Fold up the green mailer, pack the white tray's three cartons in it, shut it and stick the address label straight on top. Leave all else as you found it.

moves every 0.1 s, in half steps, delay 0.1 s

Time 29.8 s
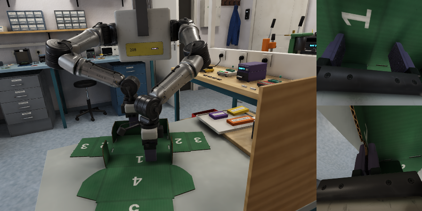C520 R469598448500600500502500400002e396518461 L491605404500600500498500600084e540526461

L571486477
L568496496
L552498505e548486501
L527500514
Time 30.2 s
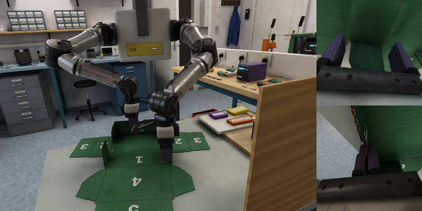C520 R469598448500600499503499400002e396518461 L505603402500600500498500600084e550524462

L509498519
L499494520
L499486516
L497480520
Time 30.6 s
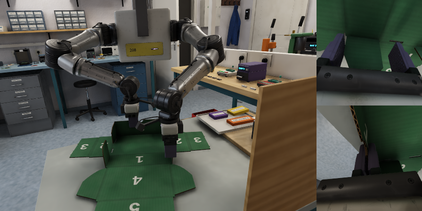C520 R469598448500600500503500400002e396518461 L506601405500600499498501600085e554522462

L500476526
L498474532
L498476538
L497480544
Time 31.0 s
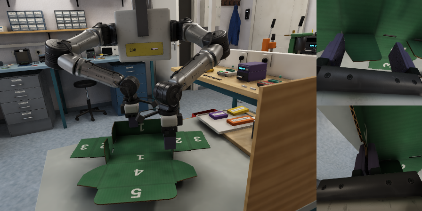C520 R469598448500600500505500400003e396518461 L506595409500600499498501600086e559518462

L497486550
L497492554e524482504
L499500554504500500464
L497506550
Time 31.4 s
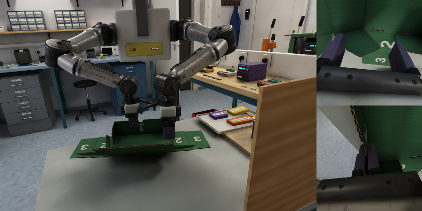C520 R469598448500600501505501400003e396518461 L506590418500600498498502600086e567512463

L499512546
L499518542
L499522540
L498526532
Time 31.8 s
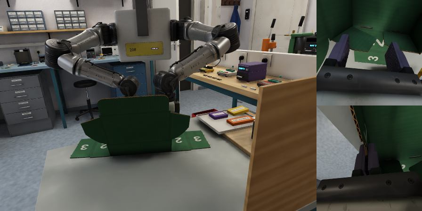C520 R469598448500600500505500400003e396518461 L505590425501600497498503600061e570511464

R500510500500506500522 L498526524
L497524518
L495522514
L497522510
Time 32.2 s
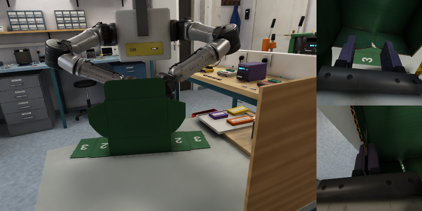C520 R469599447500600500504500400009e396518461 L505593428501600498498502600050e570513464

R500500502
R496482504 L497522508504500502500
R494464502500502500475
R488440501500506500500e484456497
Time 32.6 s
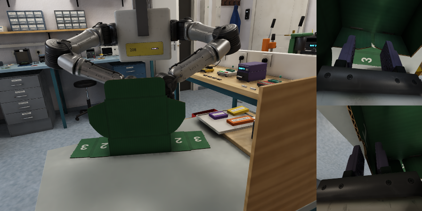C520 R469597447500600500503500400025e395518461 L505593428501600498497502600050e570513464

R478428499500514500500
R460446495500530500500
R445476491502544500500
R437494488502554502500
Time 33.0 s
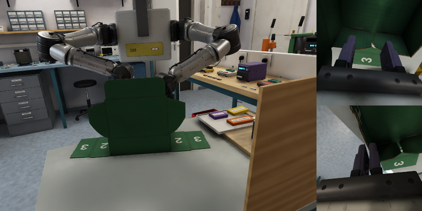C520 R461584446500600500482500402000e386509463 L505593428501600498497502600050e570513464

R435498486500556502500
R435498486500556500500
R433498486500556500500
R433502484500556500500e452494527
